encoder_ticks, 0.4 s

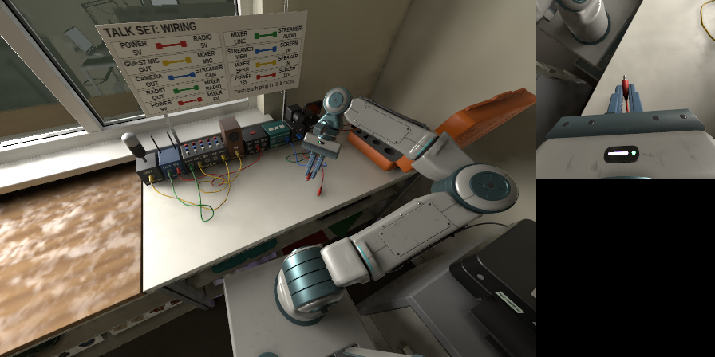R joints 93 67 109 114 -32 102 -97, 333 -136 115, -31 39 -87, 78 63 0, 10. Torso joints 320. Base. Camera -2 125 548, 62 -21 -75, -32 -95 0
3103,2812,3289,3341,1690,3210,941,10,320,0,0,2048

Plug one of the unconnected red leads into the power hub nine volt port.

3124,2734,3275,3323,1752,3079,1092,0,320,0,0,2048
